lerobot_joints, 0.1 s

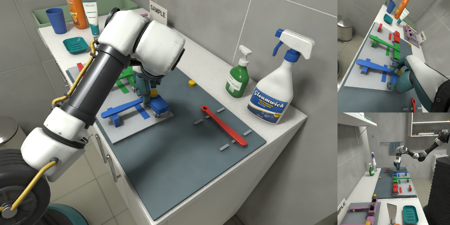R joints 28 28 94 56 -95 -40, 515 -306 104, -1 0 -100, 62 78 -1, 35, tips 15 22 125, 24 72 126, 7 72 126, -10 40 66, -21 40 59. Torso joints 449. Base. Camera 190 -593 485, 59 37 -71, 57 -82 4
{"j1.pos": 27.9, "j2.pos": 28.0, "j3.pos": 94.5, "j4.pos": 56.4, "j5.pos": -95.4, "j6.pos": -40.1, "grip.pos": 36, "thumb_x.pos": 14.9, "thumb_y.pos": 22.0, "thumb_z.pos": 124.6, "index_x.pos": 23.9, "index_y.pos": 71.5, "index_z.pos": 125.7, "middle_x.pos": 6.7, "middle_y.pos": 72.0, "middle_z.pos": 125.9, "ring_x.pos": -10.1, "ring_y.pos": 40.0, "ring_z.pos": 65.9, "little_x.pos": -21.3, "little_y.pos": 39.6, "little_z.pos": 59.1, "t1.pos": 449.2, "forward.pos": 0.0, "left.pos": 0.0, "turn_left.pos": 0.0}

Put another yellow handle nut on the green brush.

{"j1.pos": 28.5, "j2.pos": 29.6, "j3.pos": 90.8, "j4.pos": 48.1, "j5.pos": -86.9, "j6.pos": -27.2, "grip.pos": 36, "thumb_x.pos": 15.0, "thumb_y.pos": 21.9, "thumb_z.pos": 124.6, "index_x.pos": 23.9, "index_y.pos": 71.6, "index_z.pos": 125.7, "middle_x.pos": 6.7, "middle_y.pos": 72.0, "middle_z.pos": 125.8, "ring_x.pos": -10.2, "ring_y.pos": 40.2, "ring_z.pos": 65.5, "little_x.pos": -21.7, "little_y.pos": 39.5, "little_z.pos": 58.4, "t1.pos": 449.2, "forward.pos": -0.1, "left.pos": 0.1, "turn_left.pos": 0.0}
